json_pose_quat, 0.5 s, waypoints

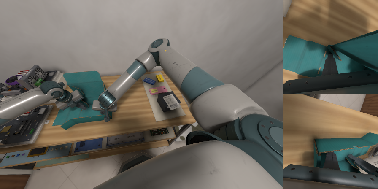R 534 88 17, 37 32 -87, 23 88 42, 0. L 621 201 23, 19 -13 -97, 21 -96 17, 0. Base. Head -24 50. Camera 123 -32 608, 58 -26 -77, -40 -92 0
{"right": {"position": [0.534, 0.088, 0.017], "rotation": [0.164, 0.155, 0.955, 0.194], "gripper": 0.000}, "left": {"position": [0.621, 0.201, 0.023], "rotation": [0.076, 0.987, 0.114, 0.086], "gripper": 0.000}, "base": [0.000, 0.000, 0.000], "head": [-0.415, 0.877]}

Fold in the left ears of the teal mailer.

{"right": {"position": [0.534, 0.088, 0.003], "rotation": [0.159, 0.156, 0.957, 0.186]}, "left": {"position": [0.612, 0.272, 0.025], "rotation": [0.130, 0.972, 0.157, 0.121]}}
